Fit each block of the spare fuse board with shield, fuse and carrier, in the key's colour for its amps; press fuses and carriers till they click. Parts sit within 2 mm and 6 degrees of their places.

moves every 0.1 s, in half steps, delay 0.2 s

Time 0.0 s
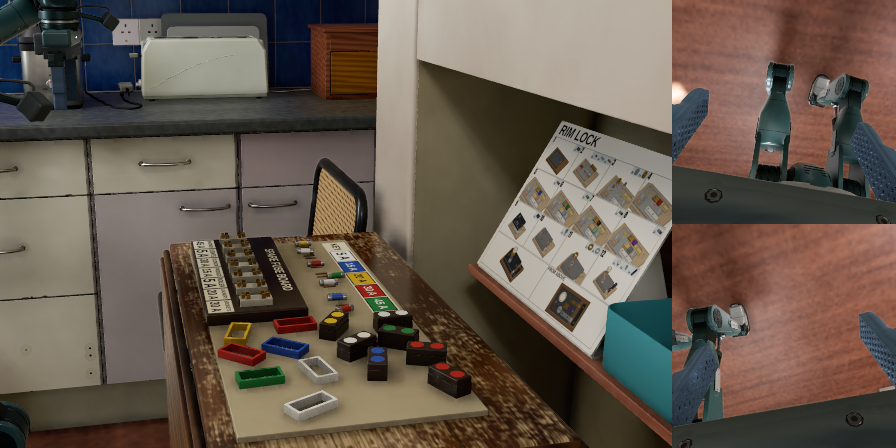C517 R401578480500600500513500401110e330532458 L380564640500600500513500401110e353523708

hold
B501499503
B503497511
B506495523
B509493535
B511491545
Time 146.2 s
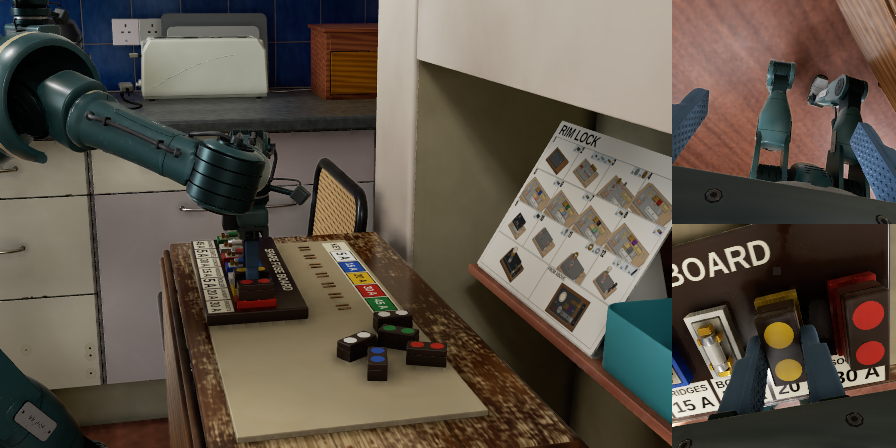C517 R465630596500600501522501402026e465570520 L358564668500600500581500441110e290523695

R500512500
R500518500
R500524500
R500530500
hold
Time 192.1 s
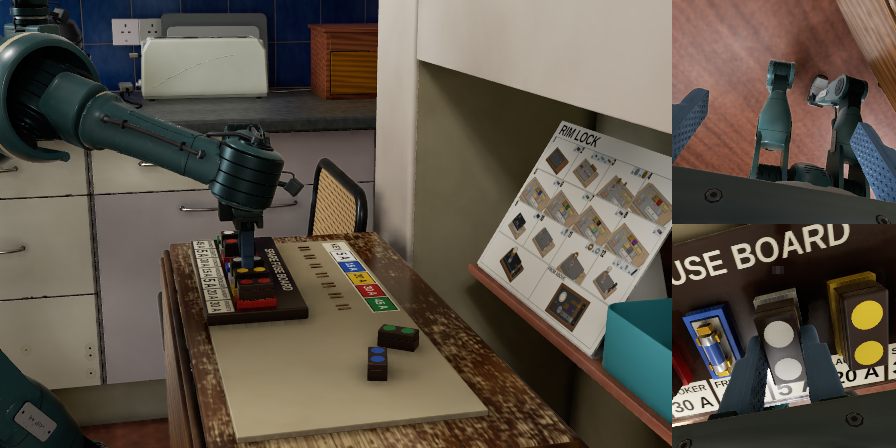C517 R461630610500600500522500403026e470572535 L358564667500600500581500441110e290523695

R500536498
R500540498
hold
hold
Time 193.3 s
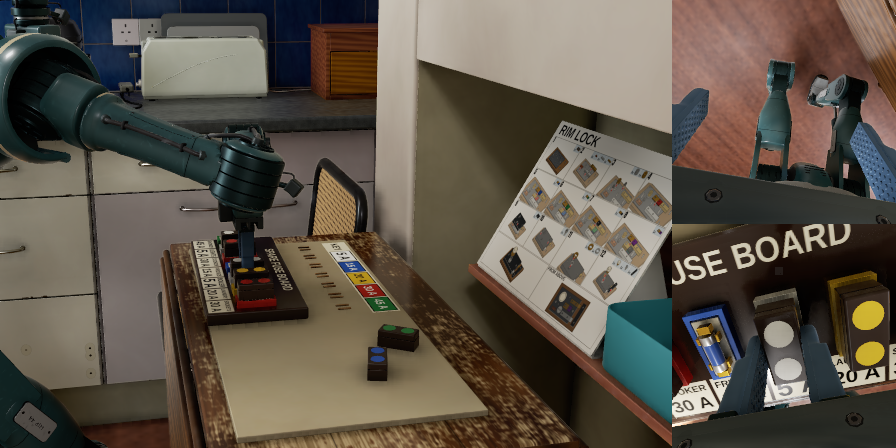C517 R461631610500600501522501403026e470572535 L358564668500600500581500441110e290523695

R500498500
R500500500500500500510
hold
hold
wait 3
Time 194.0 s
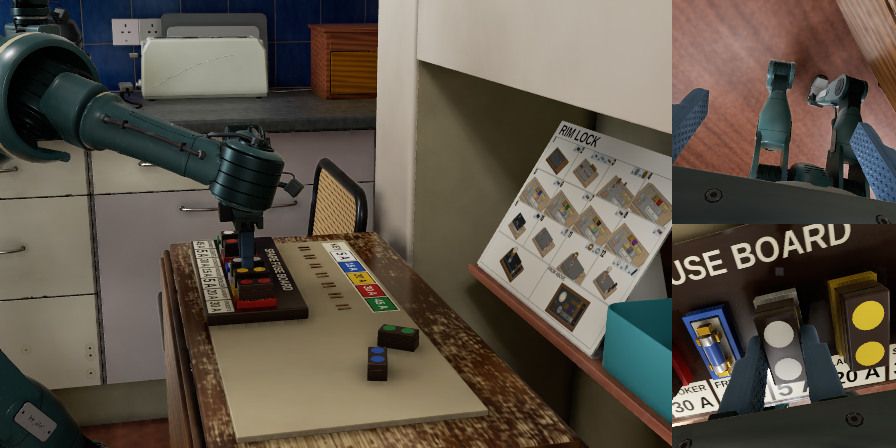C517 R461630610500600501522501403034e470572535 L358564668500600500581500441110e290523695

hold
hold
R500488500
R500474498
R505466493500496500500
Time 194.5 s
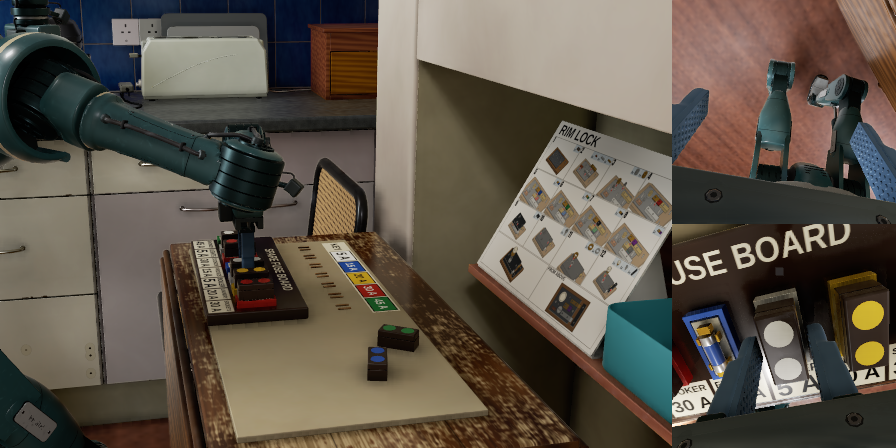C517 R461630610500600501522501403036e470572535 L358564668500600500581500441110e290523695

R510466483500492500503
R524478463500482500500
R539492442500472500500
R549500427500466500500
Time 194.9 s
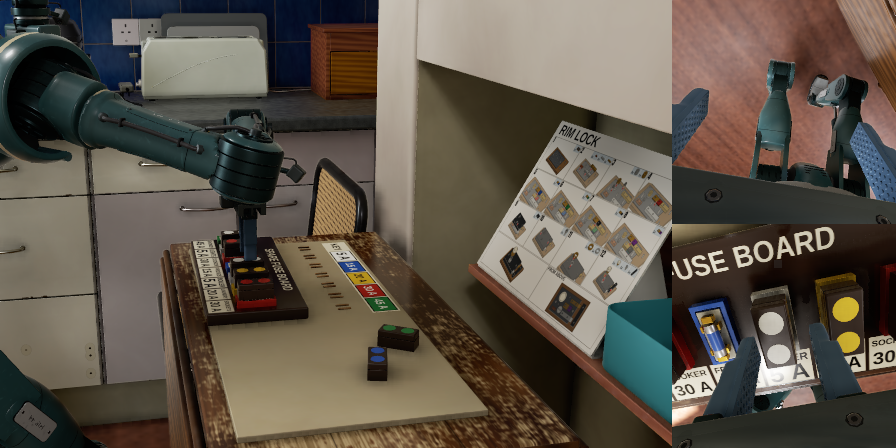C517 R464623606500600501529501404039e470567530 L358564668500600500581500441110e290523695

R553500422500464500500
R556500418498462500500
R556500418498460500500
R556500418500460500500
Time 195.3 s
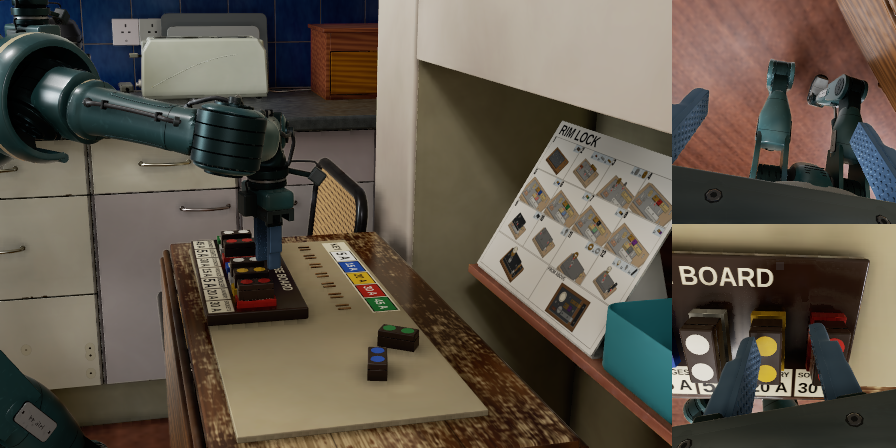C517 R475623589500600500553500415039e465554516 L358564668500600500581500441110e290523695

R556500418500460500500
R556498418500460500500
R554500418500460500500
R554500418500460500500e475472477
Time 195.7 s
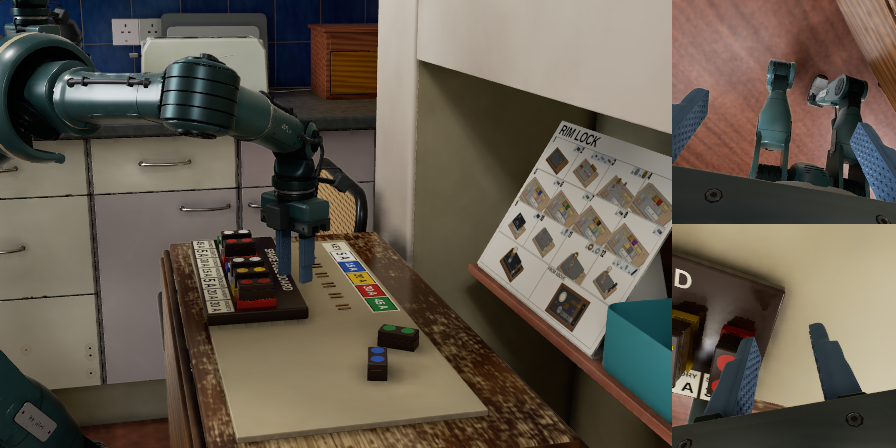C517 R487623572500600500575500434039e458541507 L358564668500600500581500441110e290523695

R556500418500460500500e478480481
R556502418500460500500
R554504418498460500500
R554514418498460500500
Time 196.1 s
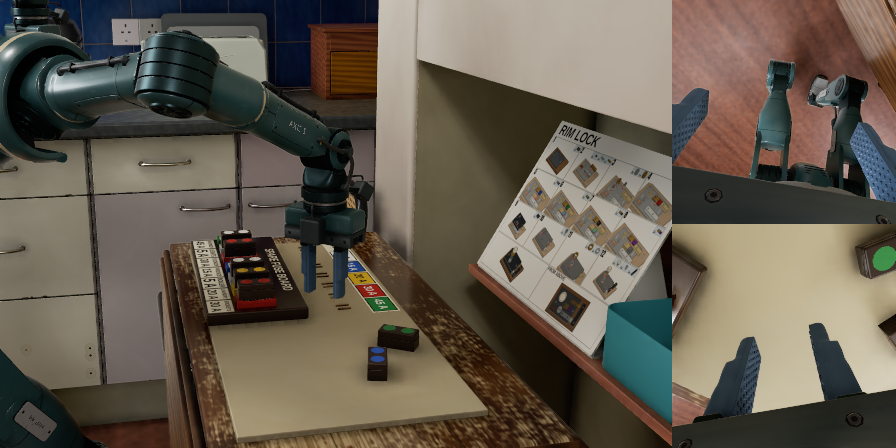C517 R499623554500600501591501458039e453535503 L358564668500600500581500441110e290523695

R556524420500460500500
R551534425500464498500
R546536435500468498500
R532528453498476500500
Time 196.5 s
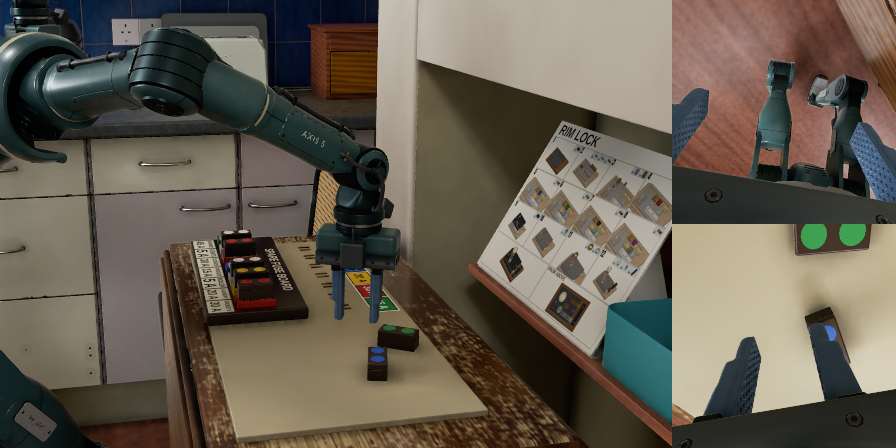C517 R510628537500600500599500485039e454536503 L358564668500600500581500441110e290523695

R517518476498486500500
R505508491
hold
hold
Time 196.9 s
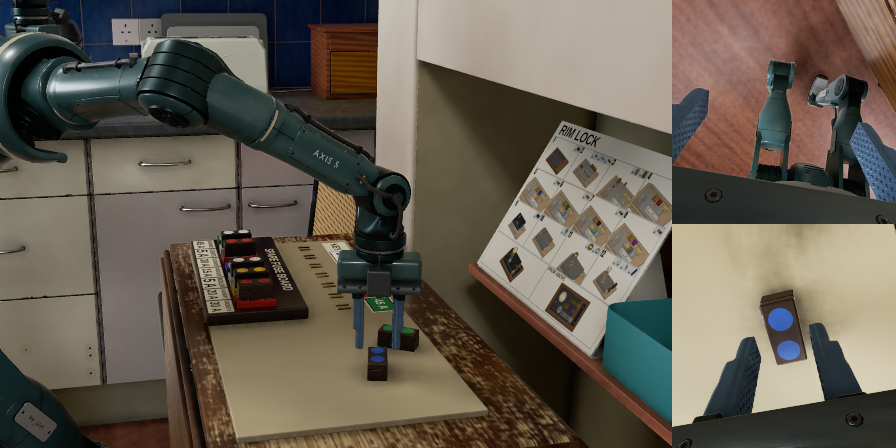C517 R515632530500600500600500497039e455539504 L358564668500600500581500441110e290523695

R500512500
R500524500
R500528500
R500524500
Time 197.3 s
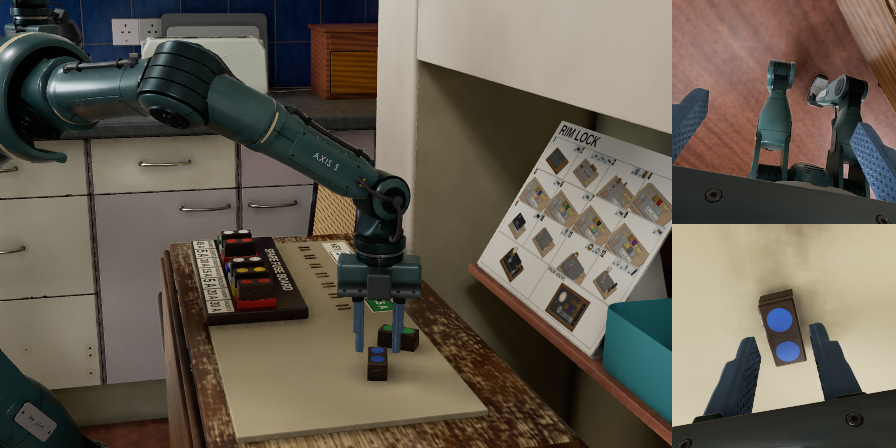C517 R515635530500600500600500497039e456540505 L358564668500600500581500441110e290523695

R500518502
R500512502
hold
R500502498
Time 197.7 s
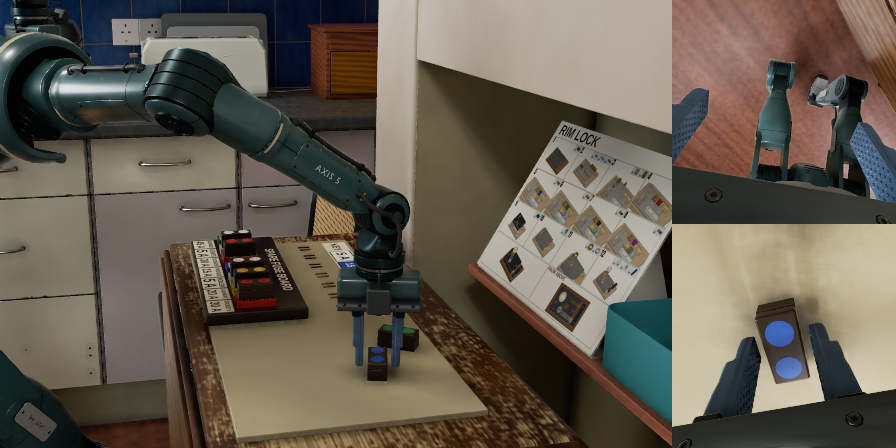C517 R515639530500600500600500497039e457542506 L358564668500600500581500441110e290523695

R500500498502500500461
R500500500
hold
hold
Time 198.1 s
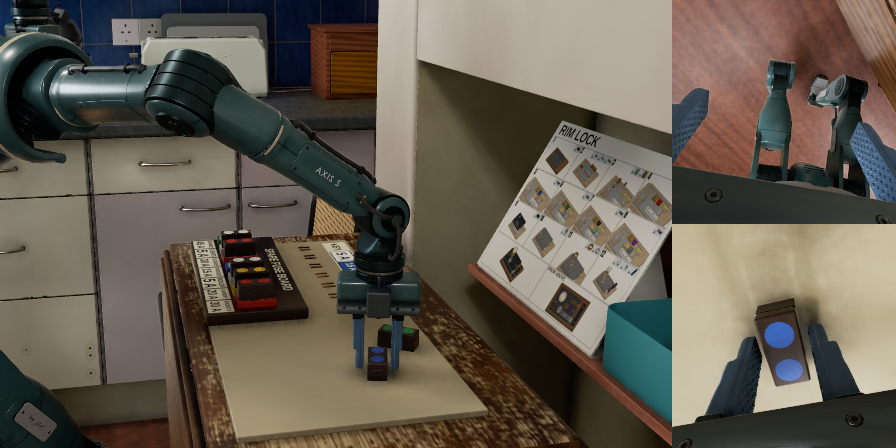C517 R515639530500600500600500496029e457542506 L358564668500600500581500441110e290523695

hold
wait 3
R500490500
R500476502
R495456507500504500500
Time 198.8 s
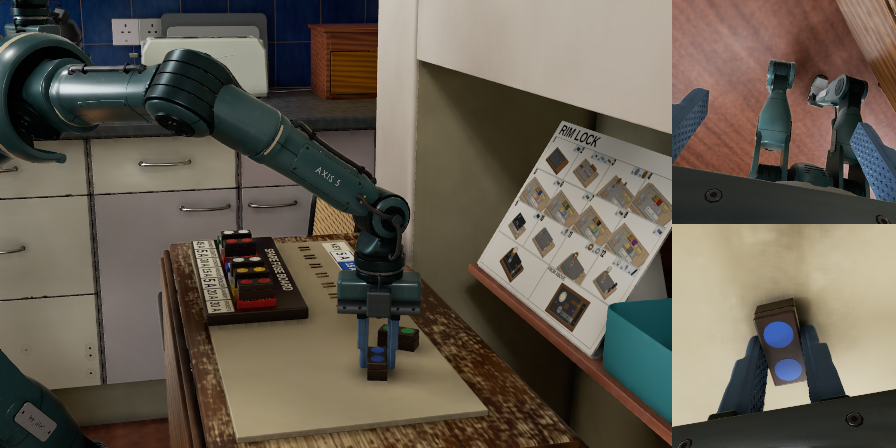C517 R515639530500600500600500497026e457541506 L358564668500600500581500441110e290523695

R488442519500508500500
R475432539500516500500
R463434558500524500500
R455446573500530500500
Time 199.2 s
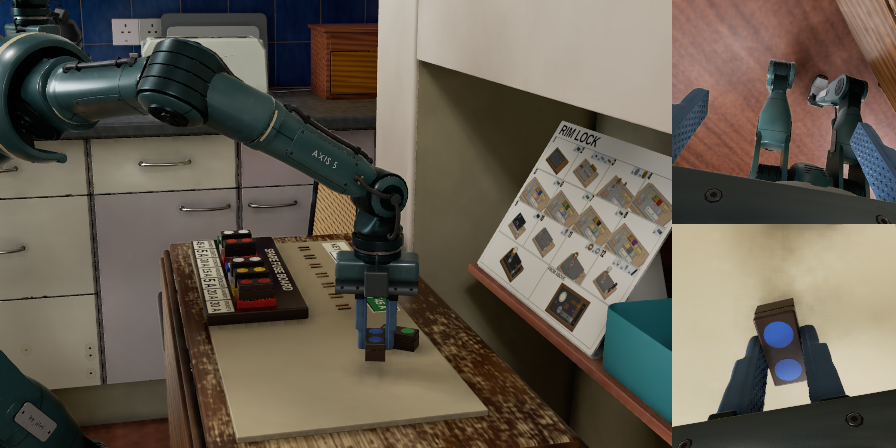C517 R513629533500600500600500492026e453536503 L358564668500600500581500441110e290523695

R450460583500532502500
R448478587500534502500
R448494587500534500500
R448500585500536500500
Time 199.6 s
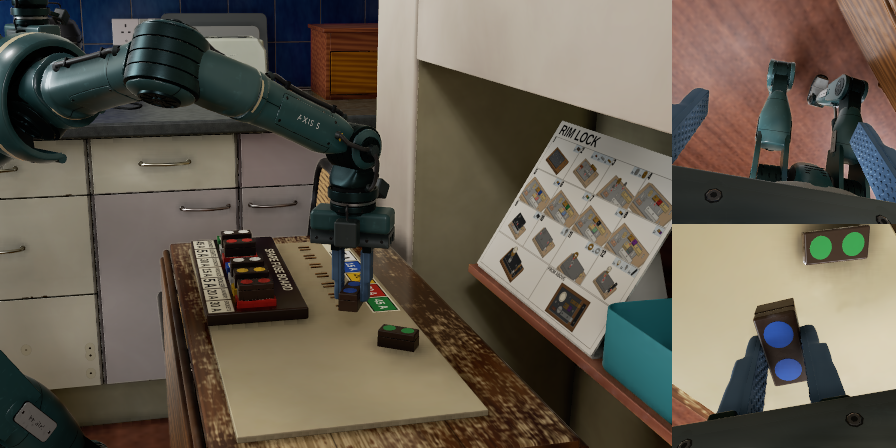C517 R503618549500600500596500471026e452533503 L358564668500600500581500441110e290523695

R448502585502536500500
R450502585502536500500
R450500585502534502500
R448500587500534502500
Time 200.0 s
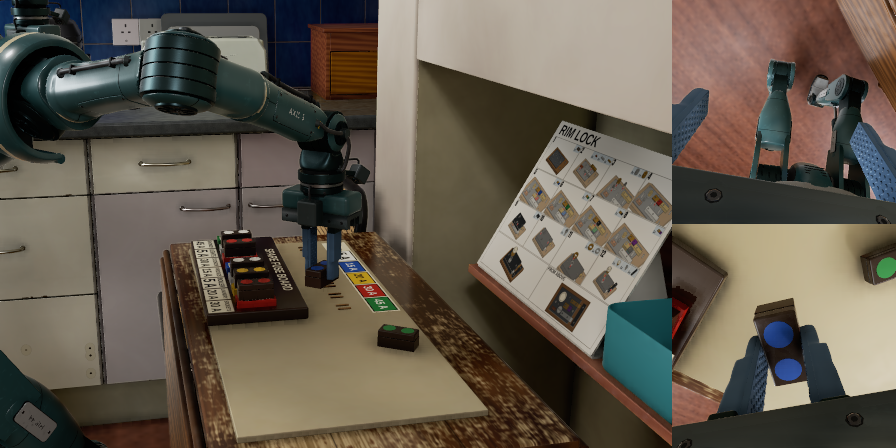C517 R492618567501600500585500447026e457538506 L358564668500600500581500441110e290523695

R448500587500536500500
R450500585500536500500
R450502585500536500500
R448502585502534500500e530570568
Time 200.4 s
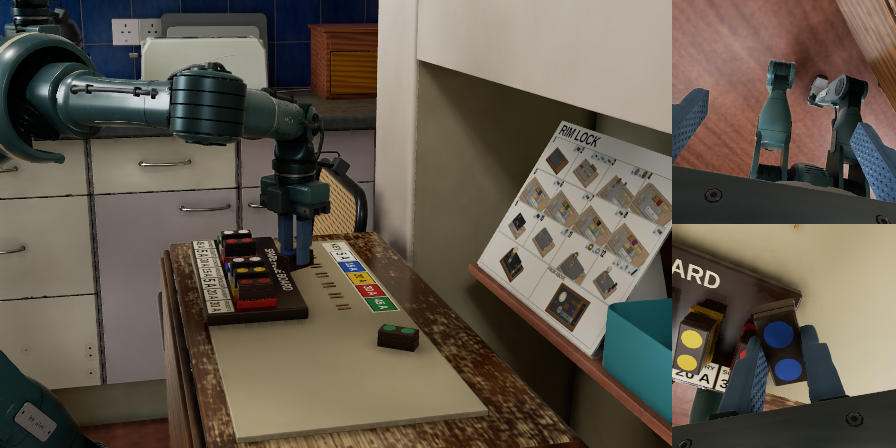C517 R481618586500600500569500427026e465552515 L358564668500600500581500441110e290523695

R448500585502534500500e527560578
R448500585500536500500
R448502585500536500500
R450504581502532500500
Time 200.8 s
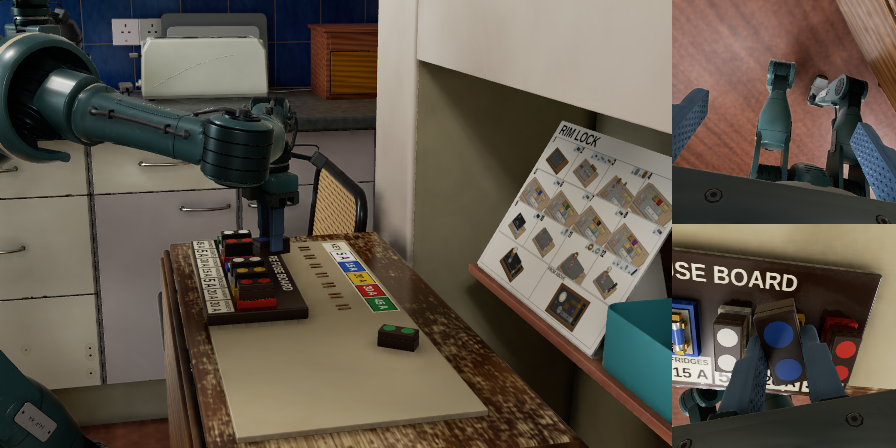C517 R470618604500600500548500413026e471566531 L358564668500600500581500441110e290523695

R455506573502530500500
R467514555500522500500
R480522536500514500500
R490530515
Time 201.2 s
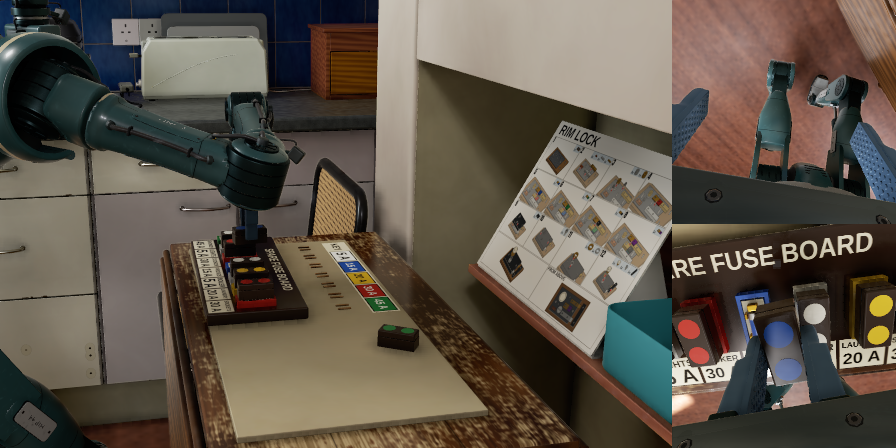C517 R460619620500600501527501404026e472576548 L358564668500600500581500441110e290523695

R498530504
R502522500
R500514500
R500506500500502500500
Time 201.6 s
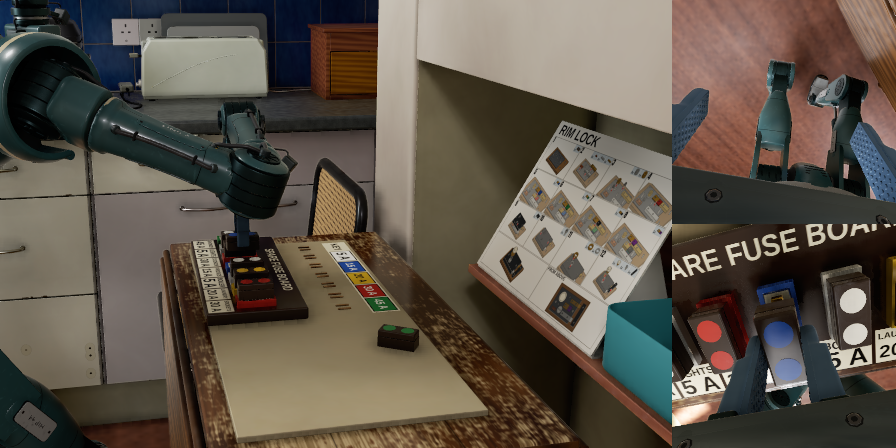C517 R458625623500600501523501403026e471579549 L358564668500600500581500441110e290523695

R500502500
R500500500500500500500
hold
hold
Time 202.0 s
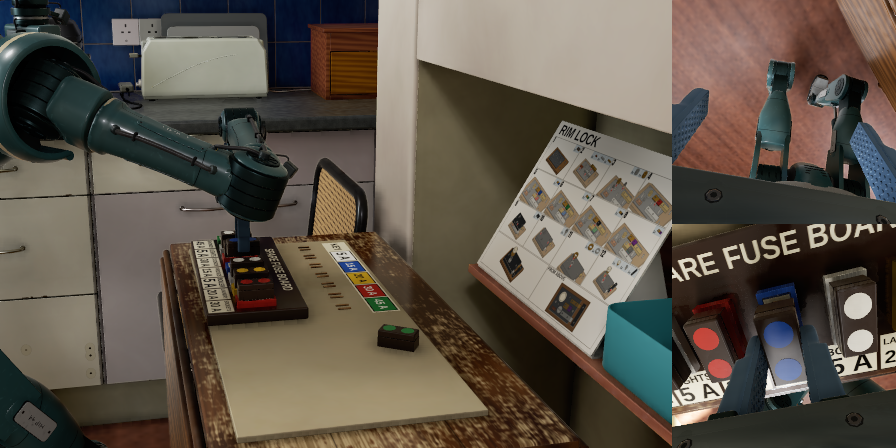C517 R458626623500600501522501403026e471579549 L358564668500600500581500441110e290523695

R500506500
R500510500
R500512500
R500510502
R500510500
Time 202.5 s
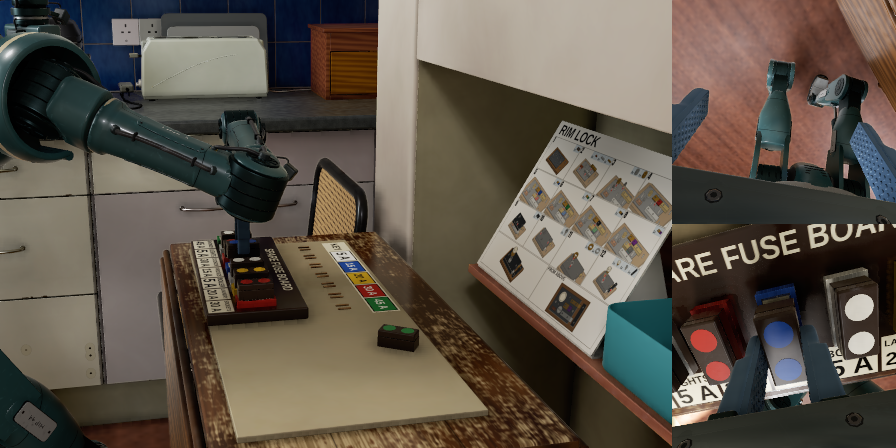C517 R458627623500600501522501403026e471580549 L358564668500600500581500441110e290523695

R500510500
R500508500
hold
hold
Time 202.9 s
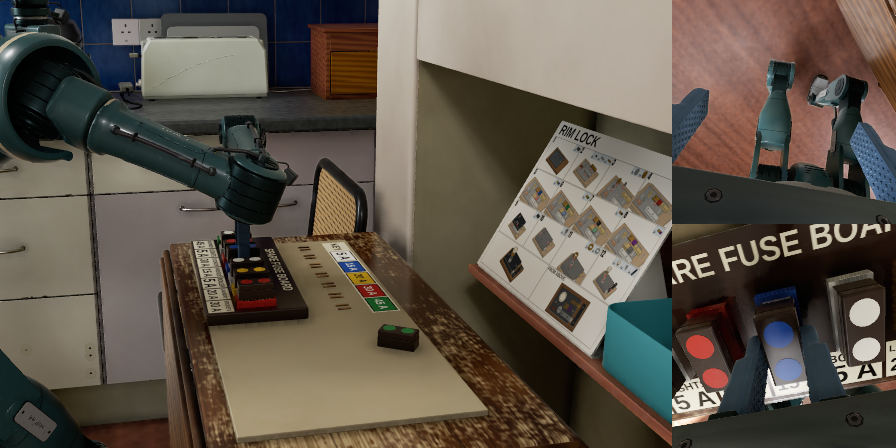C517 R458630624500600501522501403026e470581549 L358564668500600500581500441110e290523695

hold
R500504500
R500510500
R500516500
R500520500
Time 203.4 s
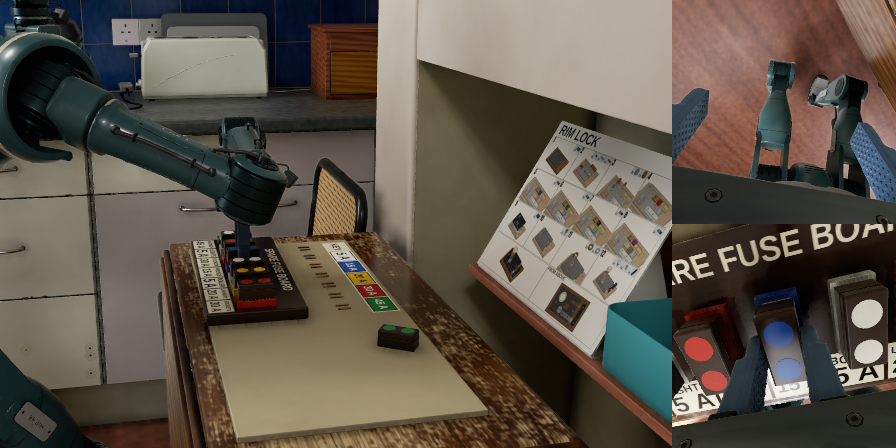C517 R458630624500600501522501403026e470581549 L358564668500600500581500441110e290523695

R500526500
R500532498
R500538498
R500542498
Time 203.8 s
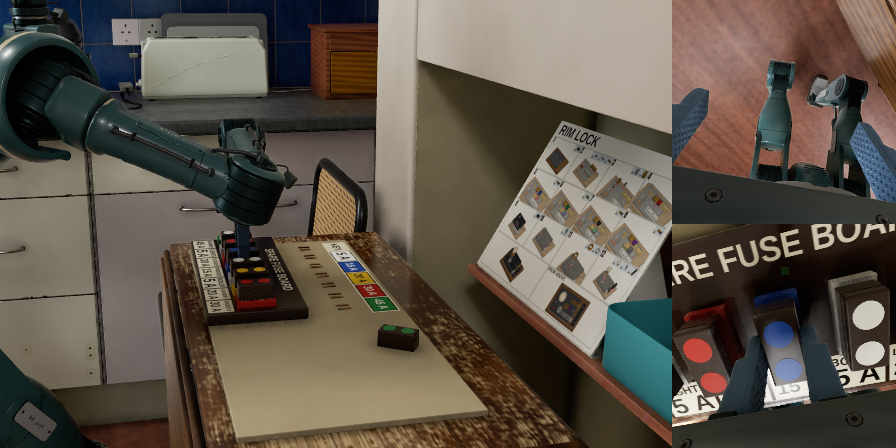C517 R458630624500600501522501403026e470581549 L358564667500600500581500441110e290523695

R500542500
hold
R500530500
R500518498
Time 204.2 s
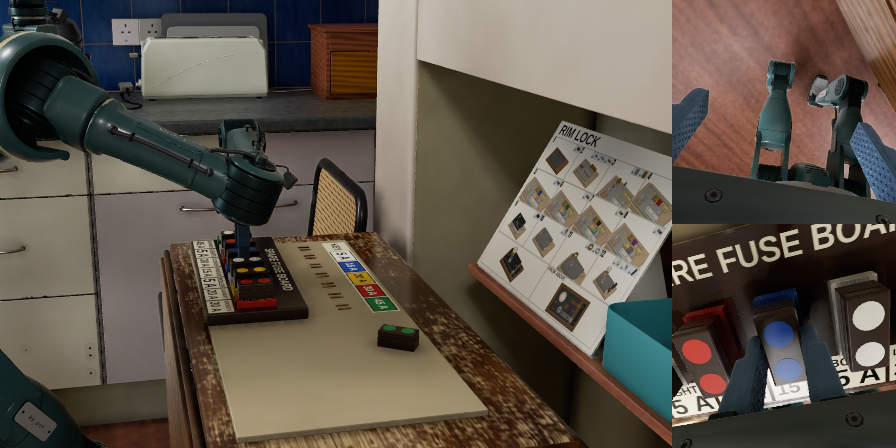C517 R458631624500600501522501403026e470581549 L357564667500600500581500441110e290523695

R500510500
R500502500
R500498500
R500496500
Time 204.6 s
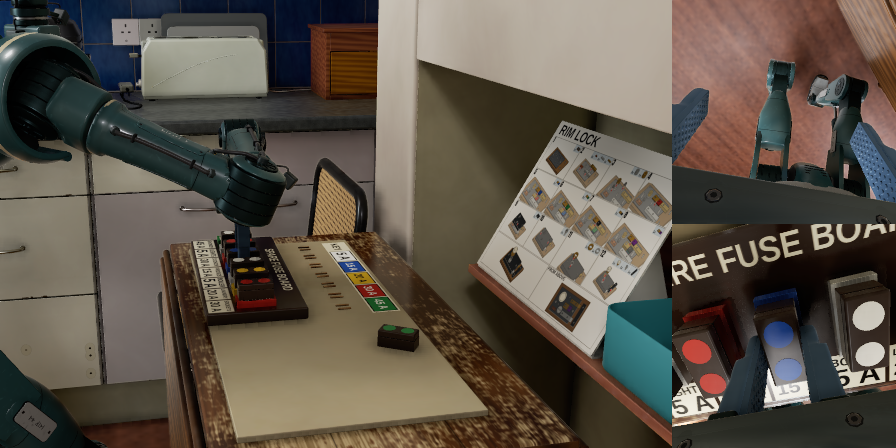C517 R458631624500600501523501403026e470581549 L358564668500600500581500441110e290523695

hold
hold
R500498500
R500500500500500500510
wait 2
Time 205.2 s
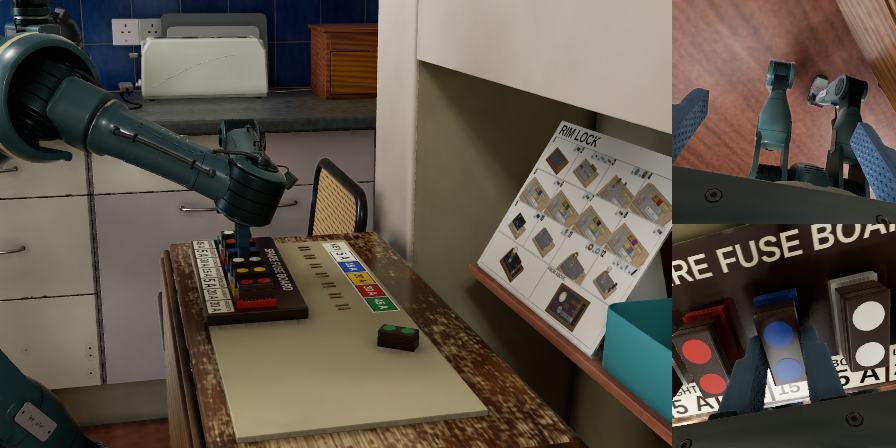C517 R458631624500600501522501403027e470581549 L358564668500600500581500441110e290523695

hold
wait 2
R500490500
R500478500
R502468496
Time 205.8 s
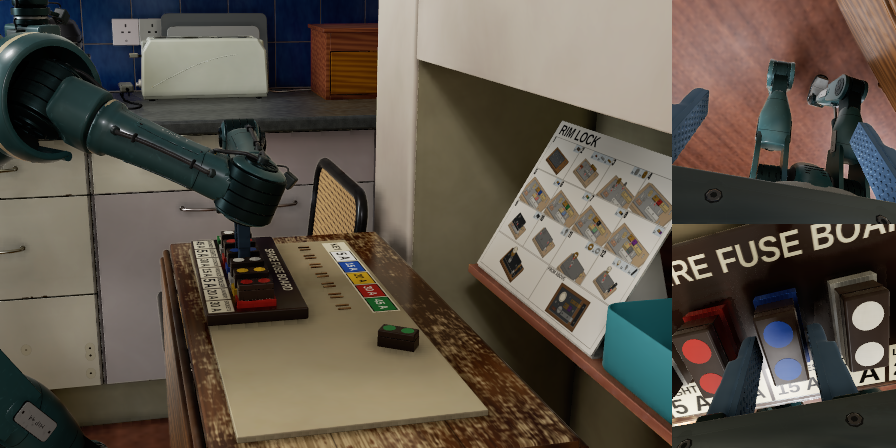C517 R458630623500600501522501403036e470581549 L358564668500600500581500441110e290523695

R507466489500502500503
R525474473500508500500
R544488455498512500500
R556498438498514500500
